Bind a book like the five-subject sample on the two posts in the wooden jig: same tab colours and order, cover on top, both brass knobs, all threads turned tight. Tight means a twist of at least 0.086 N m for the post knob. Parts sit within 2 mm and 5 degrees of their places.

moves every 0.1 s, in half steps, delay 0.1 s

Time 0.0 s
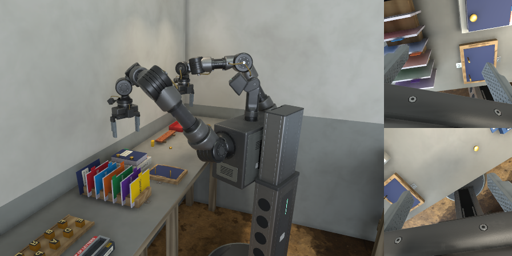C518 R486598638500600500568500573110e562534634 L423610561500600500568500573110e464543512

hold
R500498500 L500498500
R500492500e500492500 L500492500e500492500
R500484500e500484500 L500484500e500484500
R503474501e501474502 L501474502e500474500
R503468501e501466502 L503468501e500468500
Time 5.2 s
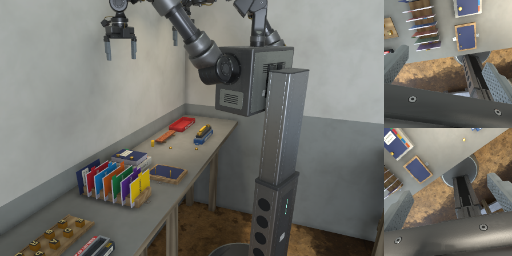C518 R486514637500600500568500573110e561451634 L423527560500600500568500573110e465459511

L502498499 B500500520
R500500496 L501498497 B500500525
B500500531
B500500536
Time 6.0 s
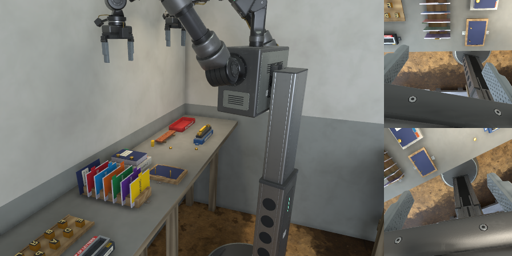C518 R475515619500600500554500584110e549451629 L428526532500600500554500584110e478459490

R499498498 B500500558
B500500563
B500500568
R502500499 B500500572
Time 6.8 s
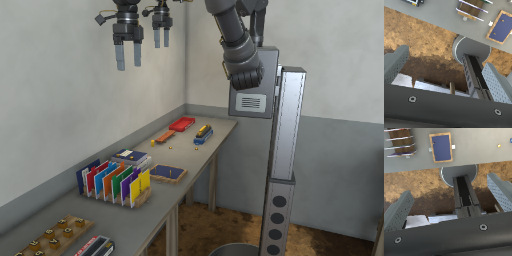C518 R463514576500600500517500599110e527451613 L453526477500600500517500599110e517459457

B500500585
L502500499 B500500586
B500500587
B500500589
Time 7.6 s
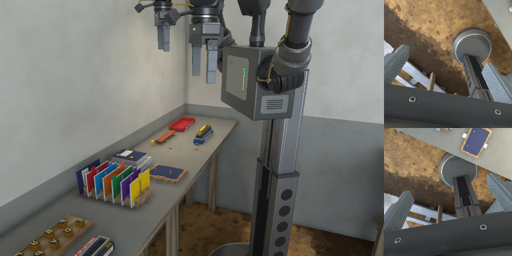C518 R474514519500600500467500594110e512451583 L514527428500600500467500594110e580459442

B500500590
B500500588
B500500587
B500500586
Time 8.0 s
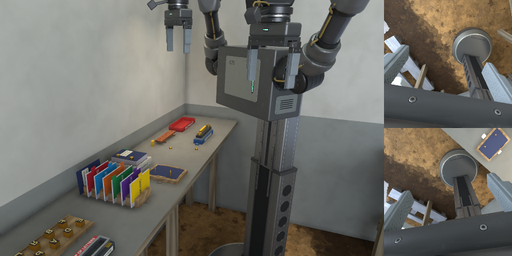C518 R490514495500600500444500583110e510451566 L552527417500600500444500583110e612459447

B500500584
B500500580
B500500577
B500500576
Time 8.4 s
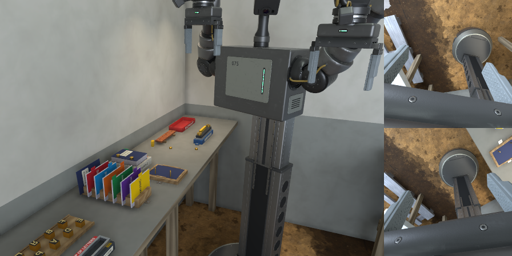C518 R510514476500600500426500567110e513451550 L589527415500600500426500567110e640459459

B500500572
B500500569
L498498501 B500500564
B500500560
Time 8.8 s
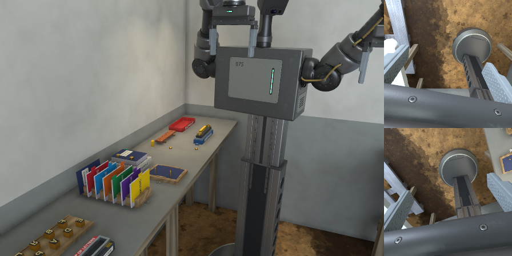C518 R531514464500600500414500550110e518451538 L620526421500600500414500550110e660459474

B500500556
L496500502 B500500551
B500500547
B500500542
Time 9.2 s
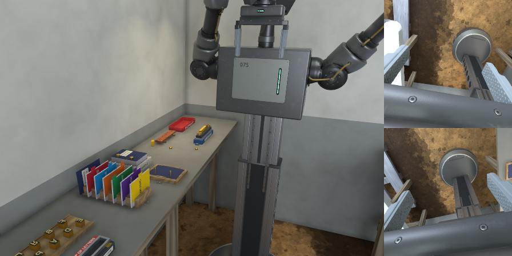C518 R548514458500600500407500536110e523451529 L643526430500600500407500536110e674459487

B500500538
R498500501 B500500532
B500500526
L497498499 B500500521
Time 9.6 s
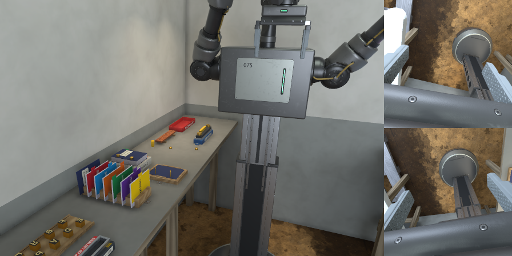C518 R560514456500600500403500526110e527451524 L657526437500600500403500526110e681459497

R496500500 B500500515
L495500498 B500500510
R496500500
B505500501
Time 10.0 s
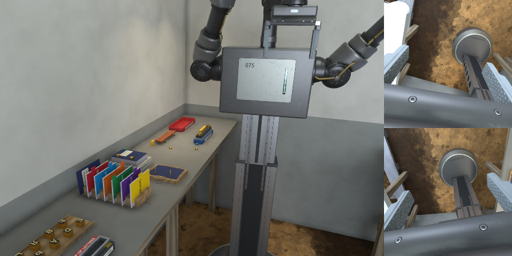C518 R564514455500600500402500522110e529451522 L662526440500600500402500522110e683459500

B513500500
B524500500
B534500500
B545500499
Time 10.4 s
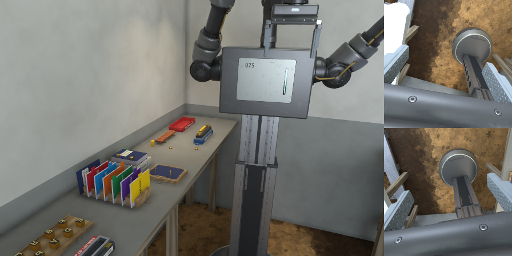C518 R563514452500600500402500522110e528451518 L661526437500600500402500522110e682459495

B552500499
B559500500
B564500500
B569500500
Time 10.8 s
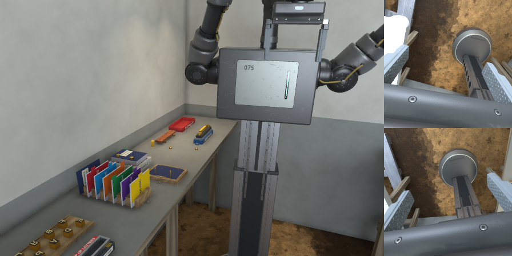C518 R557514427500600500402500522110e521451491 L655526412500600500402500522110e676459468

B570500500
R499500498 L499500498 B571500500
B571500500
B567500500
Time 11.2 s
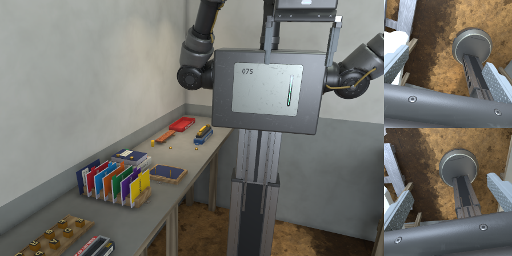C518 R552514402500600500402500522110e516451469 L650526387500600500402500522110e671459447

B563500500
B557500500
B550500500
B542500500
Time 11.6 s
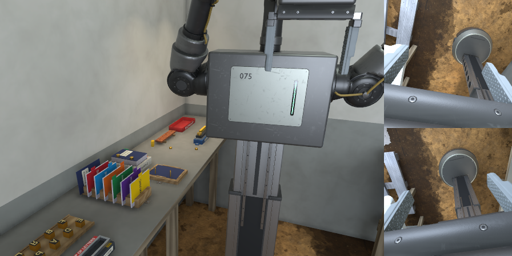C518 R545515373500600500402500522110e509451438 L643527358500600500402500522110e664459416

B531500500
B521500500
B511500500
B503500498
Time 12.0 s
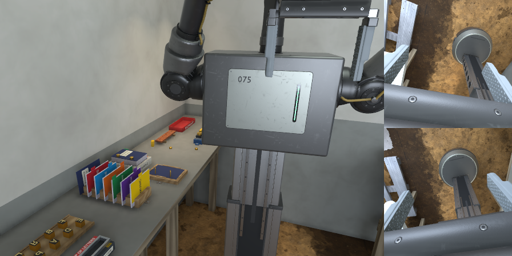C518 R542515361500600501402500522110e507451429 L640527346500600501402500522110e662459406

B499500491
B499500482
B500500473
L492502493 B500500466
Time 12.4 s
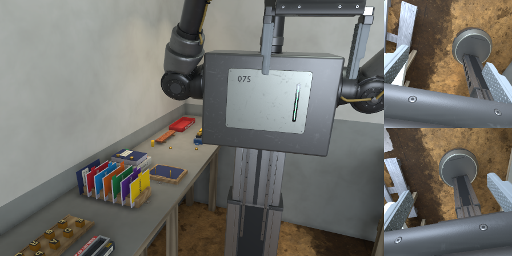C518 R539514363500600500403500525110e505451431 L637526345500600500403500525110e659459402

B500500457
R495502498 B500500450
B500500443
L498496505 B500500437
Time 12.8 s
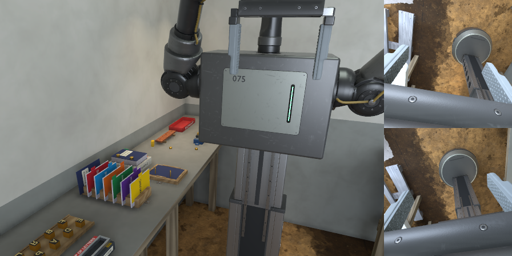C518 R524515365500600500407500537110e500451439 L619527334500600500407500537110e647459388

R497498503 B500500431
B500500426
R496500500 B500500423
B500500419
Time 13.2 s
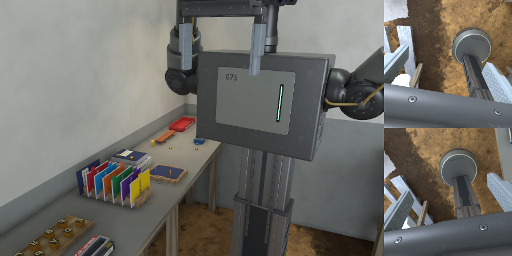C518 R503514374500600500417500555110e493451451 L589526325500600500417500555110e627459371

B500500416
B500500413
L499498503 B500500413
B500500414
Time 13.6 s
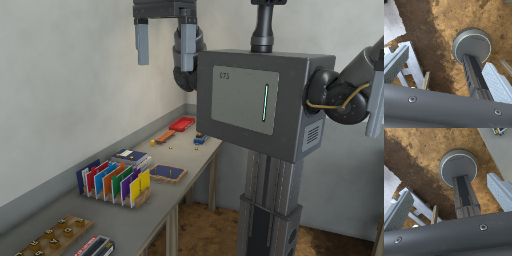C518 R480514390500600500433500574110e489451467 L551526321500600500433500574110e599459357

B500500415
R500500500 B500500416
B500500418
B500500422
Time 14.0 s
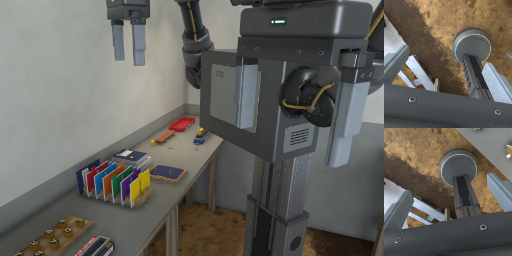C518 R463514409500600500450500587110e489451480 L518526326500600500450500587110e576459351

B500500427
B500500431
B500500437
B500500442
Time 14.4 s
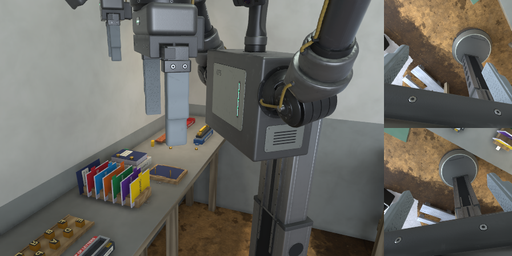C518 R451514430500600500470500595110e491451494 L486526338500600500470500595110e549459349

L504500498 B500500450
R502500499 B500500457
B500500465
B500500473
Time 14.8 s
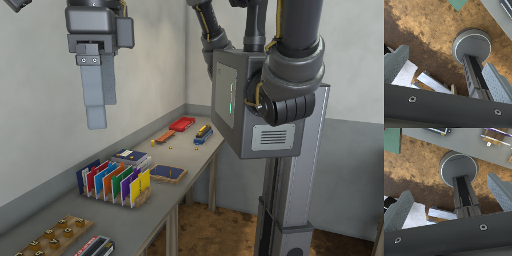C518 R445514448500600500486500599110e496451505 L465526351500600500486500599110e527459352

R503498497 L504500498 B500500482
B500500490
hold
R501500497
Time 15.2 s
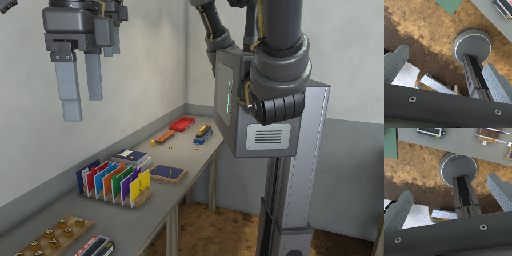C518 R444514453500600500491500600110e497451507 L459526355500600500491500600110e523459353

hold
hold
hold
hold
